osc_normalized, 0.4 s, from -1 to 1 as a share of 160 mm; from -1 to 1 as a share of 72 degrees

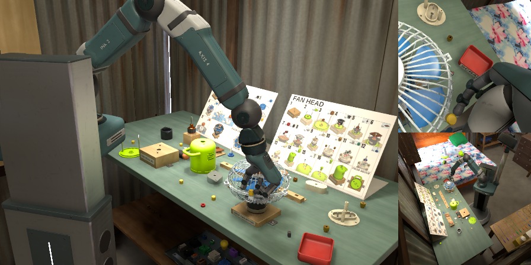R 37 -527 127, 15 35 -93, -23 -90 -37, 19, tips 20 6 124, 21 41 116, 5 40 64. Base. Camera -836 -598 615, 91 24 -33, 26 -97 0

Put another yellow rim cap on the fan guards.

[0.008, 0.000, 0.071, 0.002, -0.005, -0.021, 0.59, 0.000, 0.000, 0.000, 0.000, 0.000, 0.000, 0.000, 0.000, 0.000, 0.000, 0.000, 0.000]
